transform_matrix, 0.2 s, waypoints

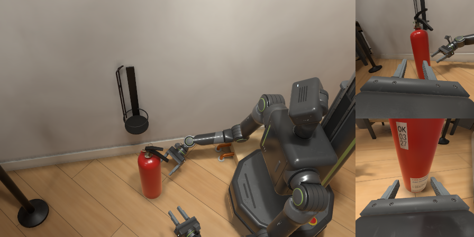R 592 -242 148, 74 51 -44, 60 -80 9, 84. L 570 83 285, 48 -88 0, -85 -46 -26, 42. Camera 646 694 1697, -8 -64 -76, -99 11 1
right matrix: 0.307 0.598 0.740 0.592 0.332 -0.796 0.506 -0.242 0.892 0.090 -0.443 0.148; gripper: 0.084
left matrix: -0.228 -0.846 0.482 0.570 -0.128 -0.465 -0.876 0.083 0.965 -0.262 -0.002 0.285; gripper: 0.042

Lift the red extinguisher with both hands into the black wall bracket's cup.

right matrix: 0.058 0.650 0.757 0.607 0.279 -0.739 0.613 -0.254 0.959 0.176 -0.224 0.248; gripper: 0.080
left matrix: -0.228 -0.846 0.482 0.570 -0.129 -0.465 -0.876 0.082 0.965 -0.262 -0.003 0.285
